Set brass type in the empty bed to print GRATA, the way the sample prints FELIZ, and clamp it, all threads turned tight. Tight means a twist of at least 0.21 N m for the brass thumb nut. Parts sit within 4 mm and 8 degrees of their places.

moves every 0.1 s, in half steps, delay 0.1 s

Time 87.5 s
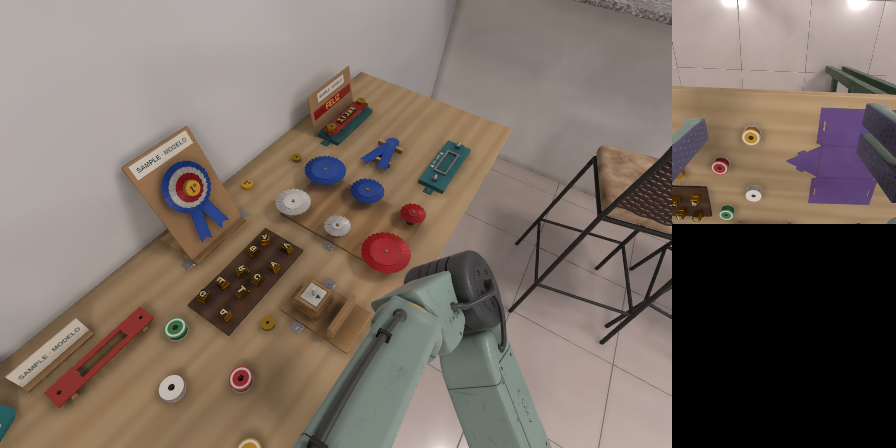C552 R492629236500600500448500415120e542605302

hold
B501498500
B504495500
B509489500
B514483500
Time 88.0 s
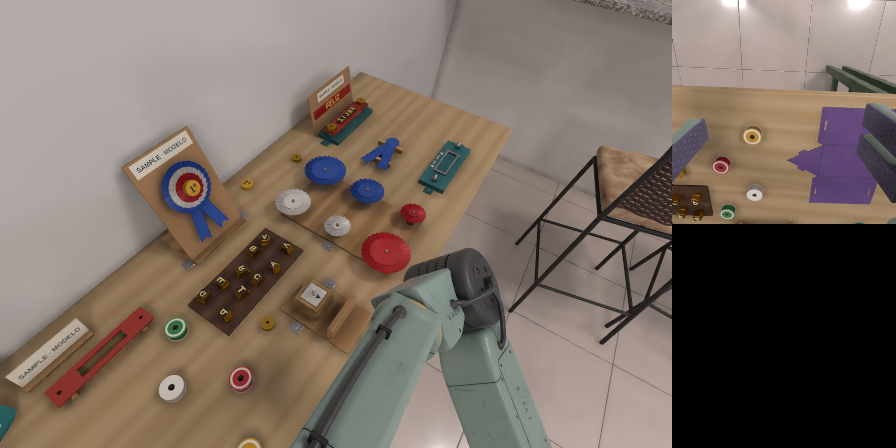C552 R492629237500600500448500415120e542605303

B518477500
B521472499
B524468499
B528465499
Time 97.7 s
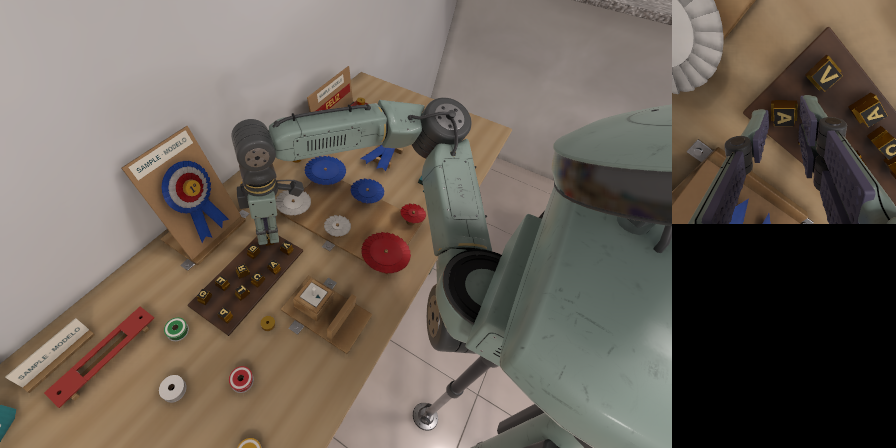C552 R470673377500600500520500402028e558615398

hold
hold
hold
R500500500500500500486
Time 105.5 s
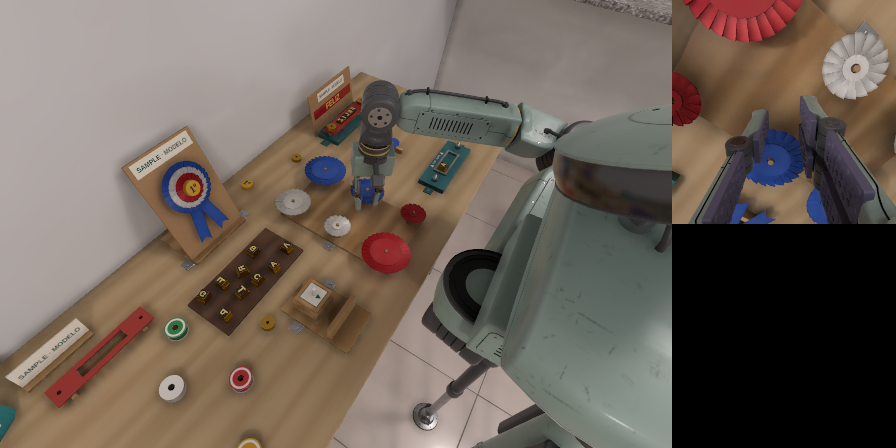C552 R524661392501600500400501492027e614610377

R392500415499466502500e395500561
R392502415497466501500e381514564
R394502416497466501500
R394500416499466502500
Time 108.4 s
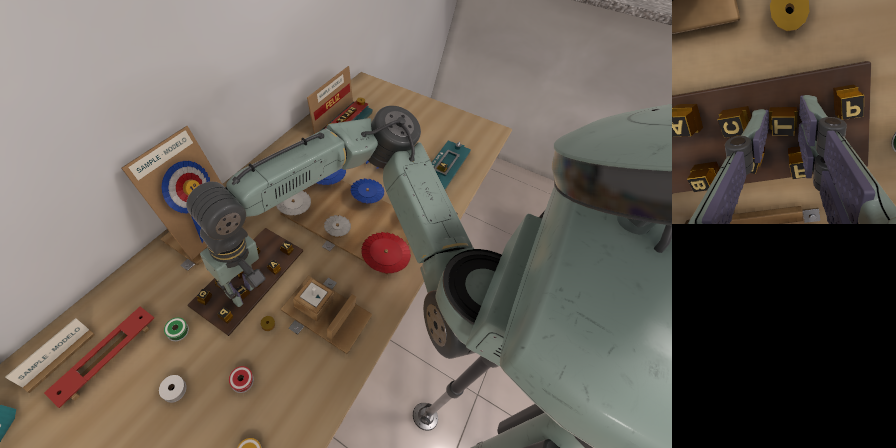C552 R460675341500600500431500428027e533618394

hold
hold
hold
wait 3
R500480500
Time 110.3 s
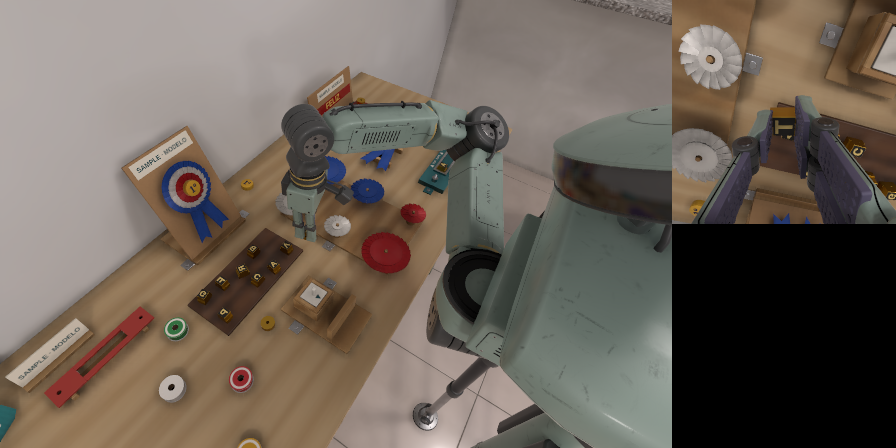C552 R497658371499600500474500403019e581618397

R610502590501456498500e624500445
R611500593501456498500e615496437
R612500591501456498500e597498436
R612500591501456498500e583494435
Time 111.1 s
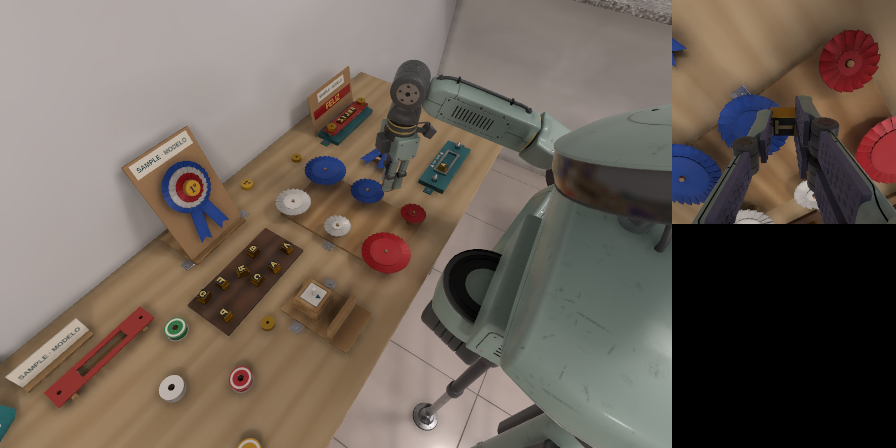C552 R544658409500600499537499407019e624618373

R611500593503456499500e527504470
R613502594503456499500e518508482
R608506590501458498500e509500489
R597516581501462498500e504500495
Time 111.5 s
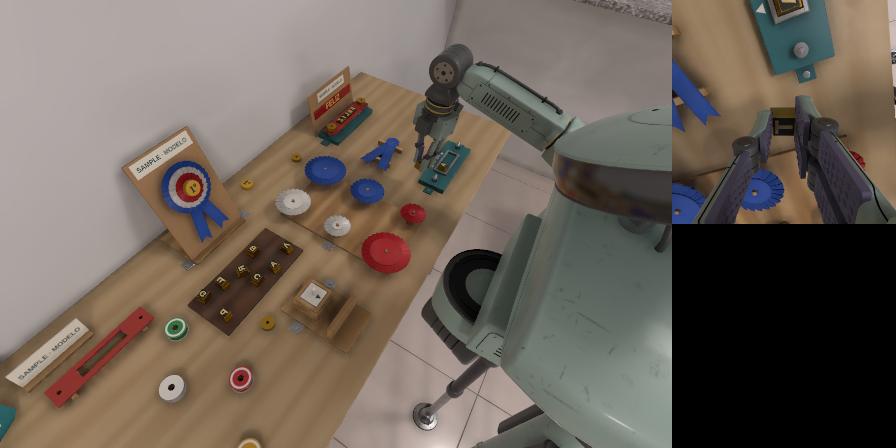C552 R566658427499600500564500423019e629619367

R580526567503468499500e503514503
R559538550503476499500e504526506
R543544537501482498500e504530506
R521538522501490498500e502522505
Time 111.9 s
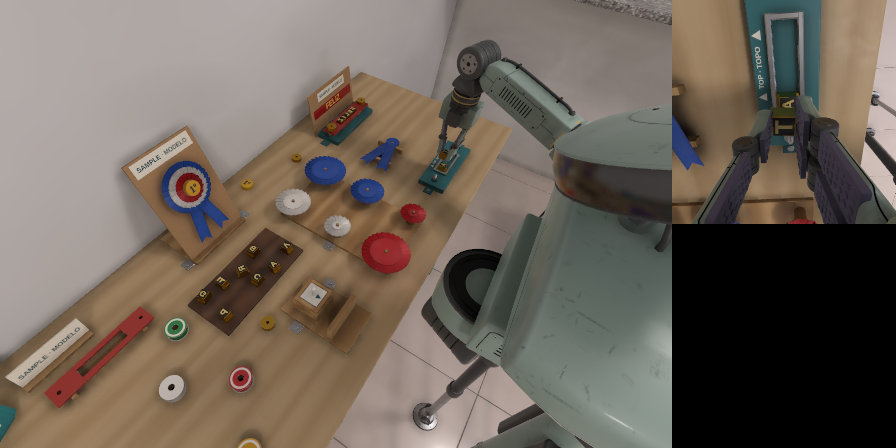C552 R584663441499600499580500440019e630622366

R507528509e500512504
R499514502
R499506502
hold
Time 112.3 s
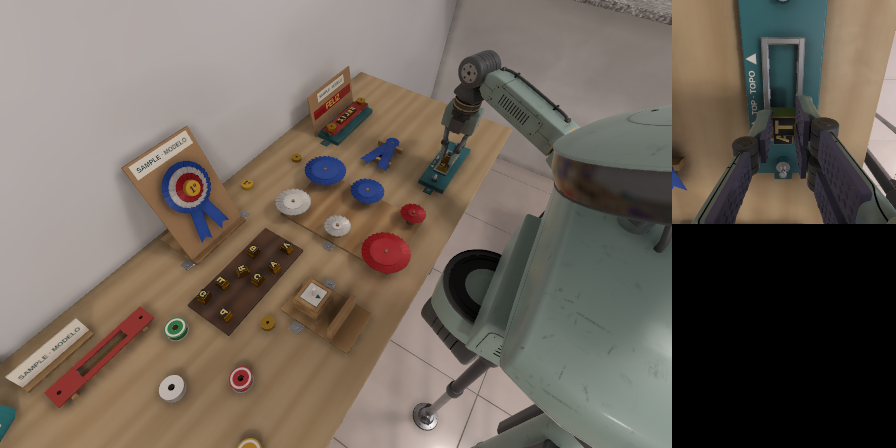C552 R587669444500600500583500444019e631625367

R500500500
hold
R500500500
hold
R500504500500498500500
R500506500
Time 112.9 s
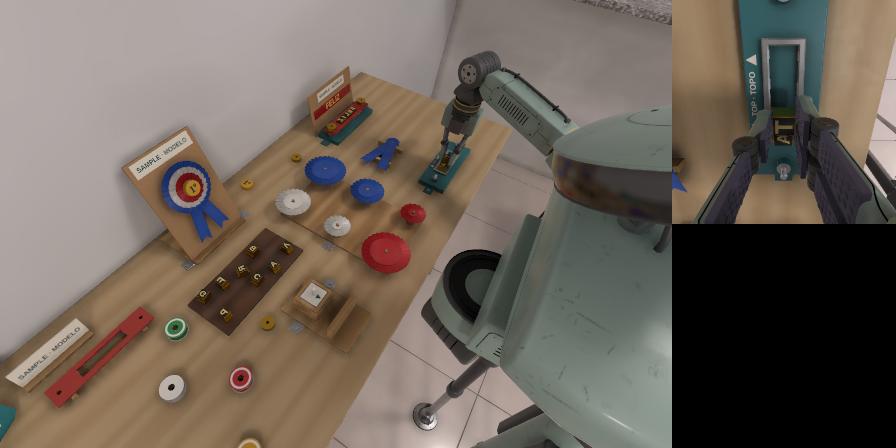C552 R587669444500600500583500444019e631625367

R500508500
R500508500
R500510500
R499510502
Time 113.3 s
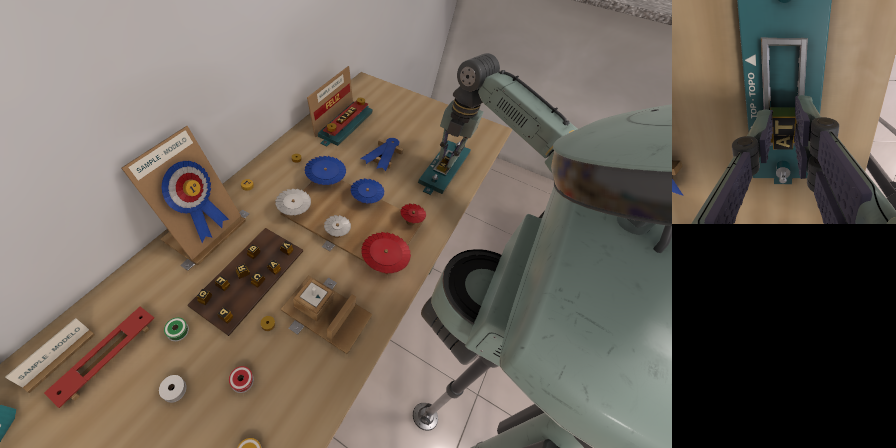C552 R587671444500600500583500445019e631626367

R497508501
R496508498
hold
R498504499
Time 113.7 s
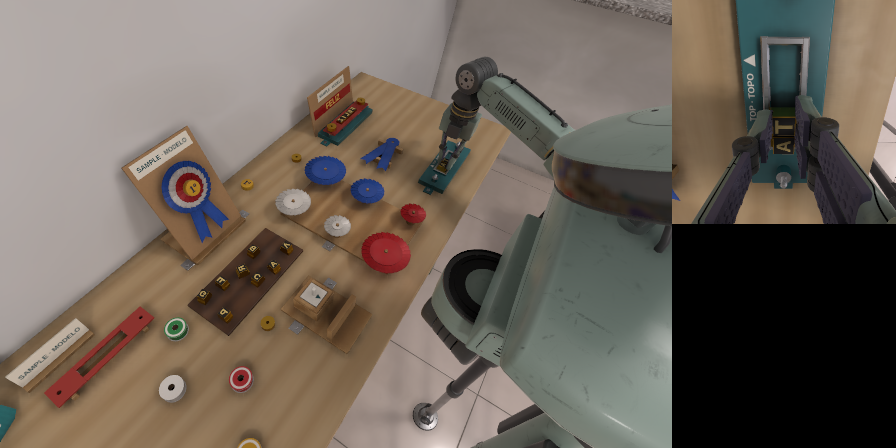C552 R587673444500600500583500445019e631627367

hold
hold
R498502499500500500510
R498502499500500500508
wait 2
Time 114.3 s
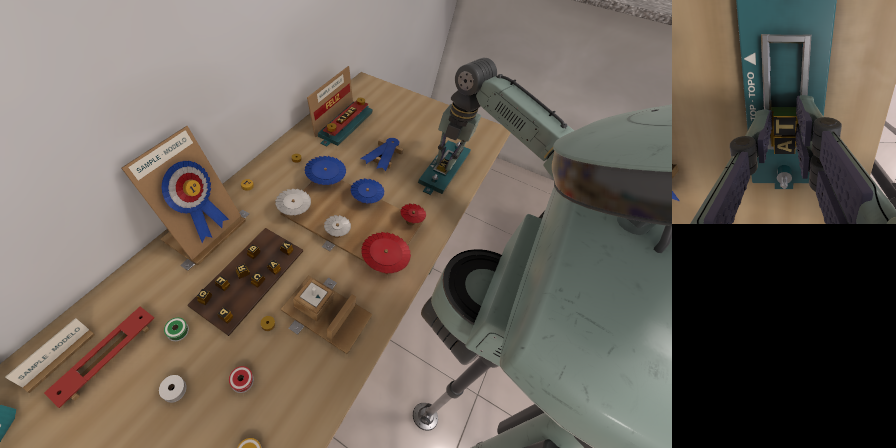C552 R586673444500600500583500445025e631628367

R500490500
R495472496
R484454487e494472498
R469446475500502500500e493464495
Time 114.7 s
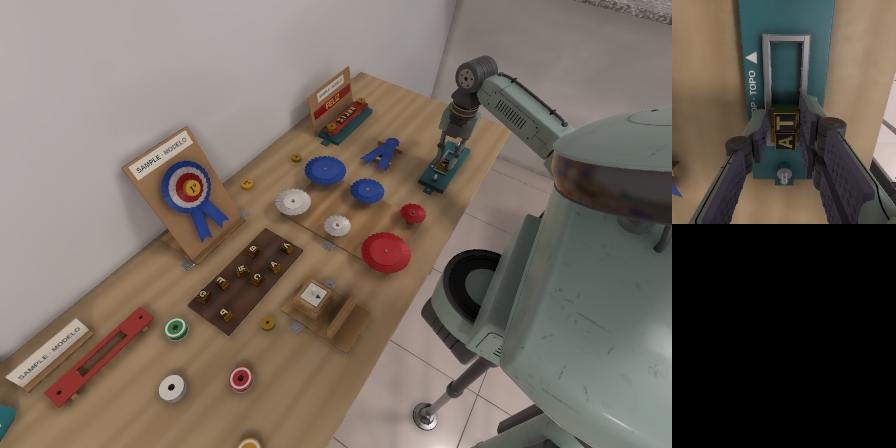C552 R586671444500600500583500445027e631627367

R449450460e493466495
R428472444500502500500e498482495
R410490431500504500500e496486500
R395498418e489484506
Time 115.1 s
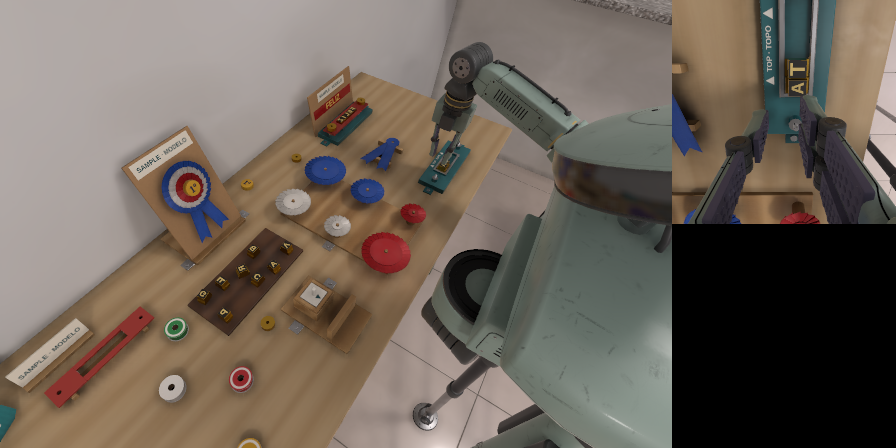C552 R576661436500600501583500444027e630620366

R389498413499504502500e483480510
R389500413497504501500e475478518
R387500413497504501500e468476526
R385500412499504502500e457472532
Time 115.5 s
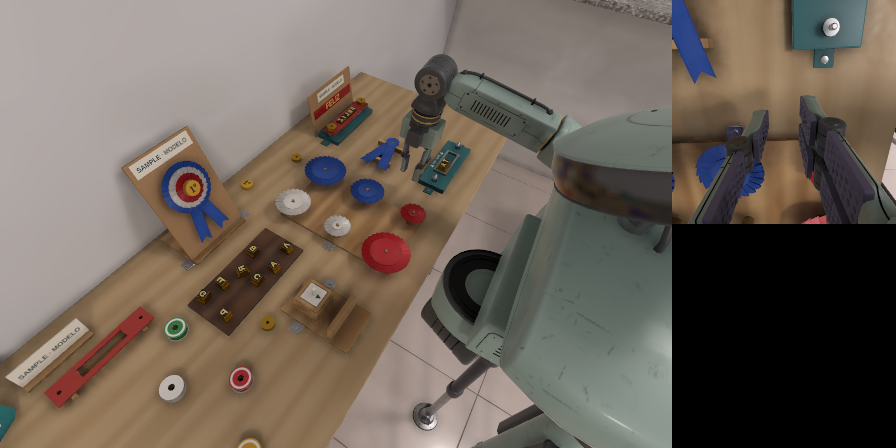C552 R554661418501600501581500441027e627616368

R384500409499504502500e449470535
R387502411497504501500e439484549
R385500412497504501500e427498561
R387500413499504502500e413494559
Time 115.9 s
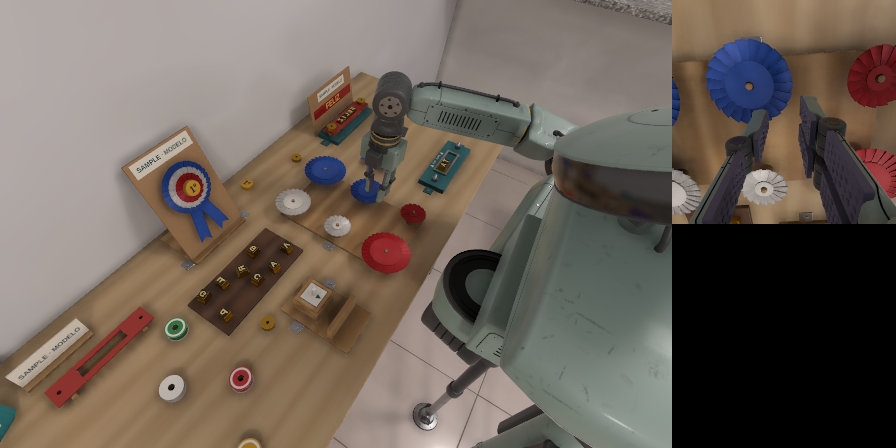C552 R530661400501600501579500439027e616611376

R387500413499504502500e401504563
R385500412499504502500e387500560
R386502414499504502500e376508555
R389500413499504502500e368504543
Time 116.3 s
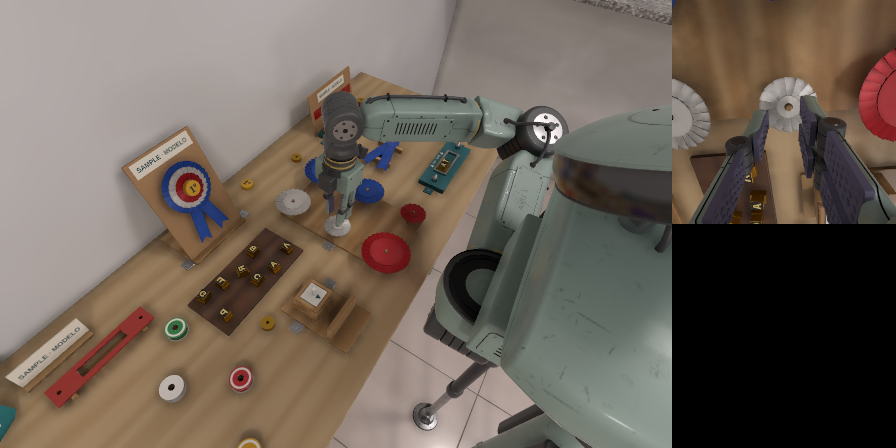C552 R506661381501600500577500437027e595610389

R393504417499504502500e366516536
R405508426499504502500e376512523
R422520442e403506510
R440530456499502502500e428502503
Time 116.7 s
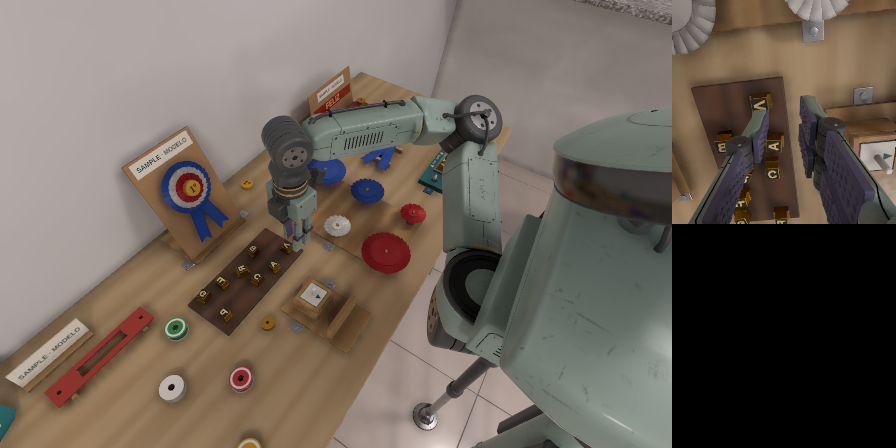C552 R484662364501600501576500434027e568611396

R460534471e454508503
R480528485e480508502
R493518495
R498508499
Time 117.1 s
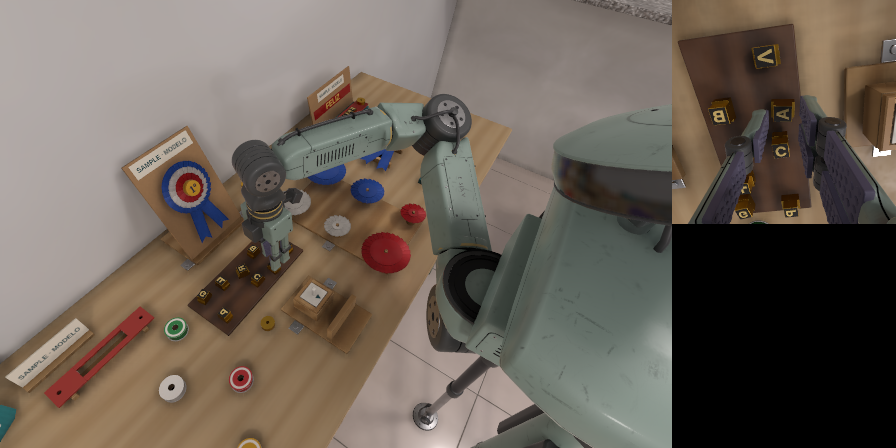C552 R475668357501600500575500434027e556612396

hold
R500500500
hold
R500502500
R500508500
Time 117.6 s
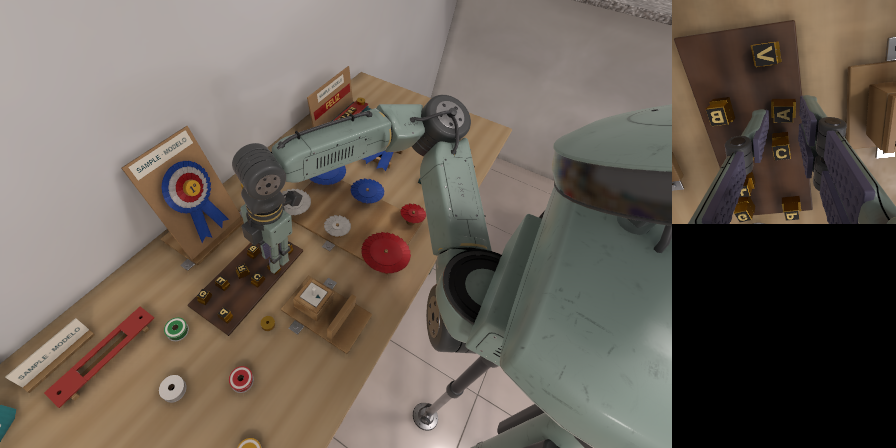C552 R475669357500600500575500434027e556613397

R500516500
R498522499
R498522499
R500518500
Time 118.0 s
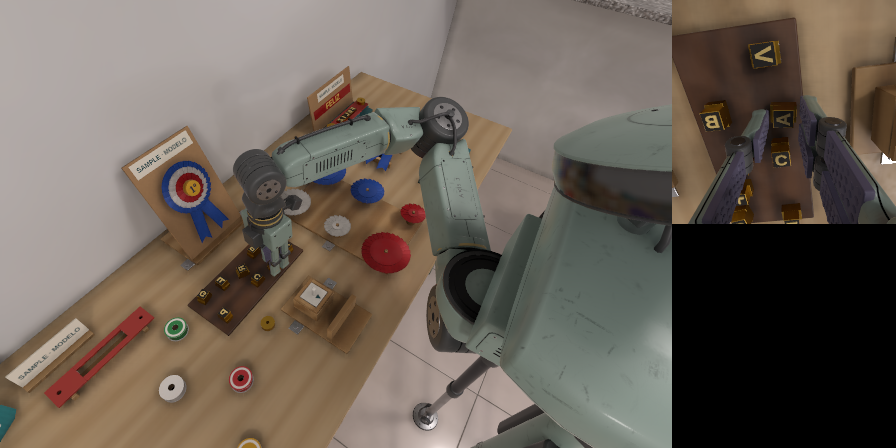C552 R475673357500600500575500434027e556614397

R500512500
hold
hold
R500500500500500500487
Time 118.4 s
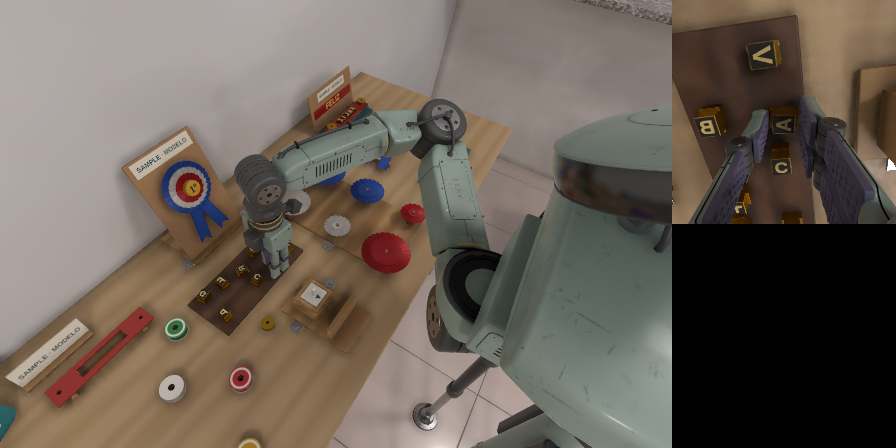C552 R475675357500600500575500434027e556615398

hold
hold
hold
hold
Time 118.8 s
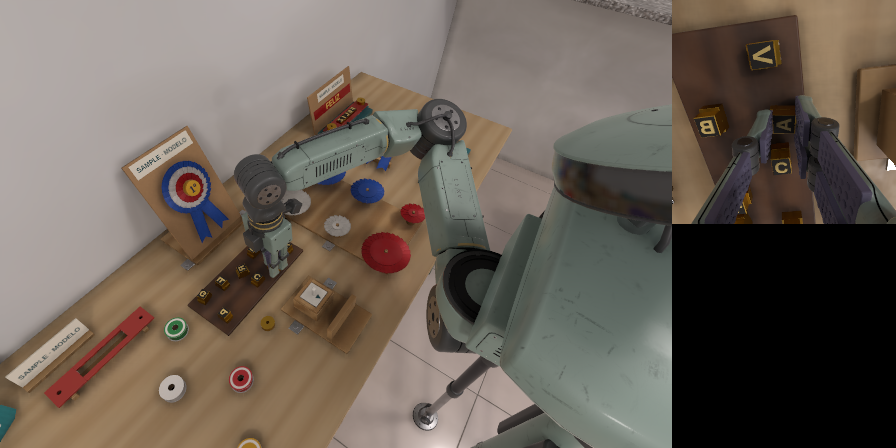C552 R475675357500600500575500434019e556615398

hold
R502482501
R503460503e509482495
R513438512e523472492
R528428522e538474492
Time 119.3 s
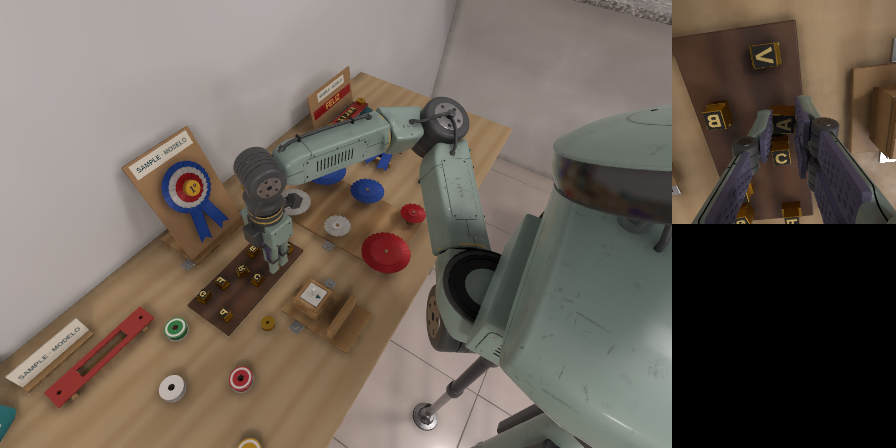C552 R475669358500600500575500434019e556614397

R548438537e562486495
R565460553498498499500e579502498
R583482566498496499500e600520498
R598494577501496498500e613534494
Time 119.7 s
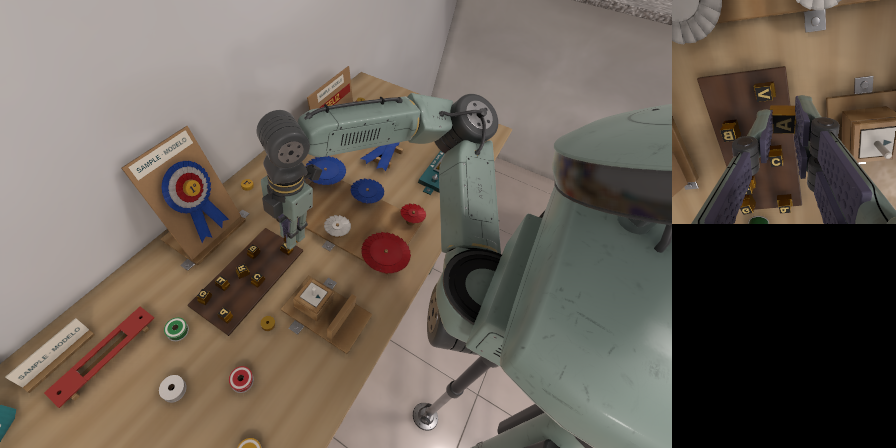C552 R487658367499600499576500435019e569611396

R606500584501496498500e616540485
R607500587e621520468
R611500589501496498500e620508454
R610500586e610494443
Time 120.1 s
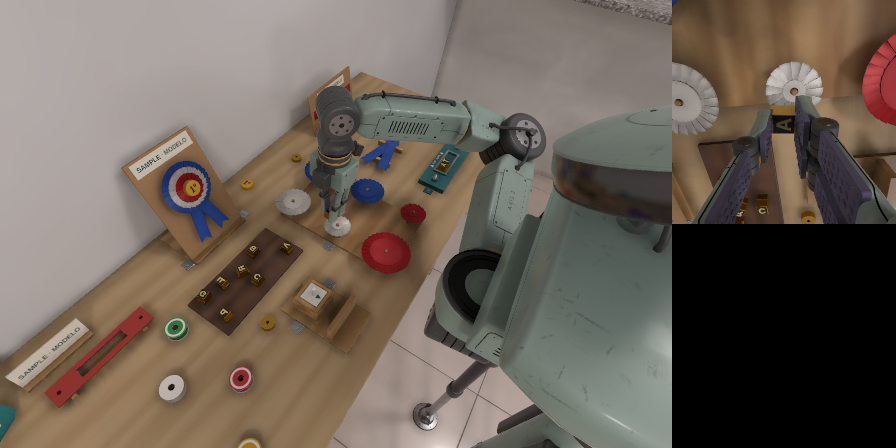C552 R509658384499600499577500436019e594618392

R611502589501496498500e600496440
R611500589501496498500e584502442
R611500589e573492439
R611500589501496498500e561496445
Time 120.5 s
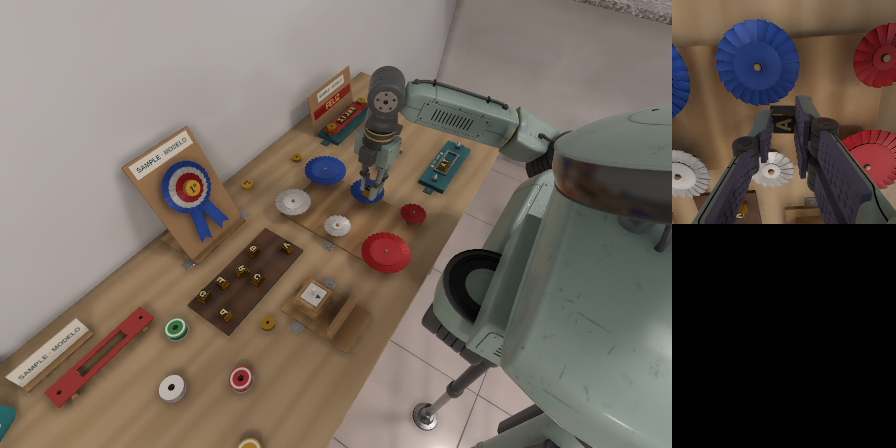C552 R532658402500600499579500439019e615618381

R609498588e546510461
R609500588502496501500e536494459
R611502589503496499500e530490463
R611500589503496499500e520500478
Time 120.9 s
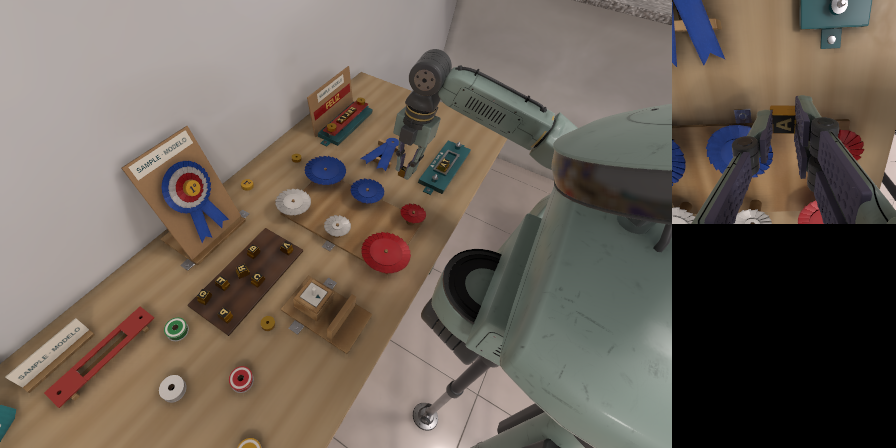C552 R555658420499600499581500441019e626618371

R608502590e512514492
R603506585501496498500e504514500
R593516575e503518503
R579528565e501522507
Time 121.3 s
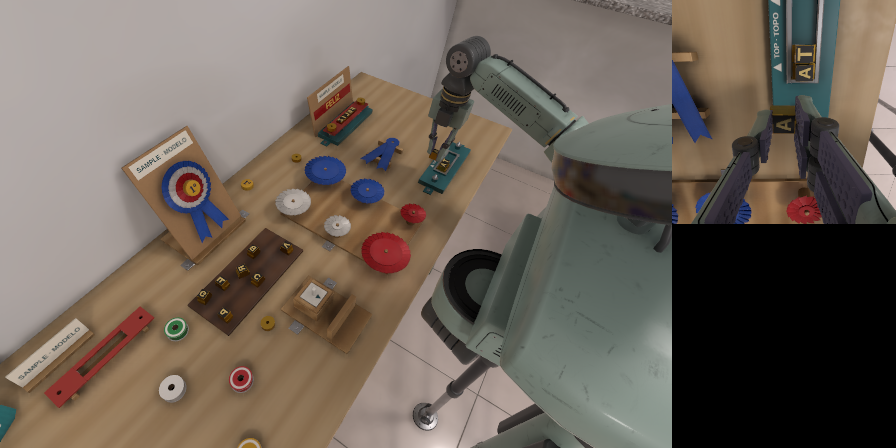C552 R578659438499600499582500443019e629620368

R559538550503498499500e501522509
R539542537e502522505
R520536521e500514506
R507528509e501512503
